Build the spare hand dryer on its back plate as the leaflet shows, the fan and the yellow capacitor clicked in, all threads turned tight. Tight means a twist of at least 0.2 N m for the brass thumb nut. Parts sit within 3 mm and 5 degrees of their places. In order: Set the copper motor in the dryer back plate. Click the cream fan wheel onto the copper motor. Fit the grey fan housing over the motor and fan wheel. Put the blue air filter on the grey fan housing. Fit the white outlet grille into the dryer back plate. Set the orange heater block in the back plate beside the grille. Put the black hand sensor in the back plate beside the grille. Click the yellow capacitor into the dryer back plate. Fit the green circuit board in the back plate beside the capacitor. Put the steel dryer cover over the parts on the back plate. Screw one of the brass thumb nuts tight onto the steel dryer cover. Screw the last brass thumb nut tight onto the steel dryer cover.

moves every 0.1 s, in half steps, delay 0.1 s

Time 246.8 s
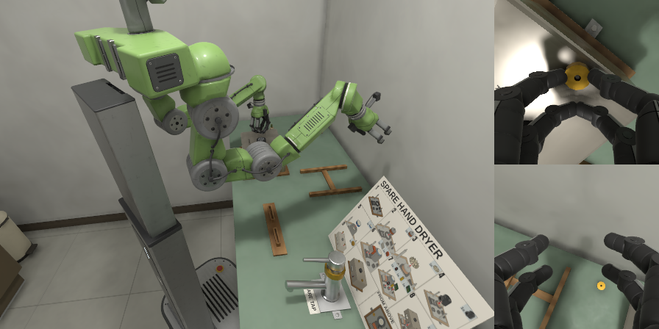C535 R604619460562571533547500412054t518465647i518535646m482535646r482465647e502612417 L506667567500600500577500563018t520517645i518483646m482496643r482505643e448611516

Li502550462
L498496499501504498500i502550462
L497496497501518498500i502550462
L494496498502530501500i502550462
L496496499502524501500i502550462
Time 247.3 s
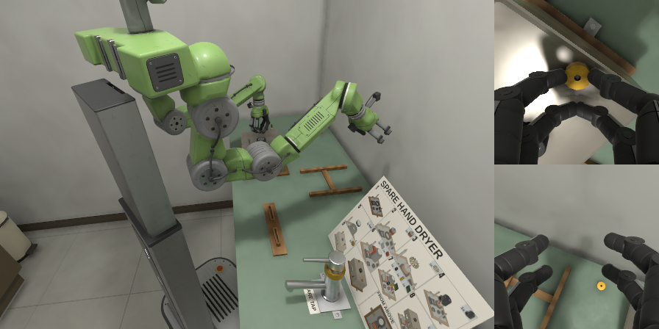C535 R604619460562571533547500412054t518465647i518535646m482535646r482465647e502612417 L505667567501600500581500558018t520517645i518483646m482496643r482505643e447612516

Li502550462
Li502550462
Li502550462
L497496500500508500500i502550462
L496496499500520500500i503550462
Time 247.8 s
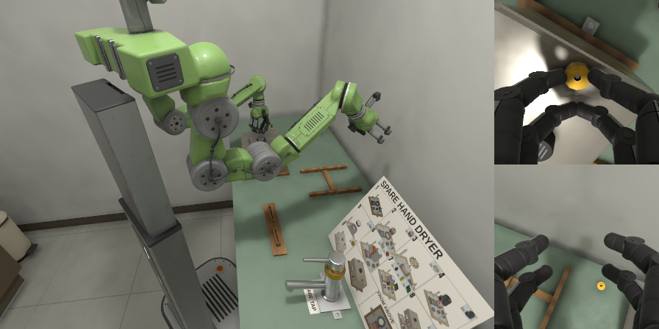C535 R604619460562571533547500412054t518465647i518535646m482535646r482465647e502612417 L505667567500600500585500552018t520517645i518483646m482496643r482505643e448612516

L496496499501530498500t497465479i503550462
L496496499501524498500i503550462
Li503550462
Li503550462
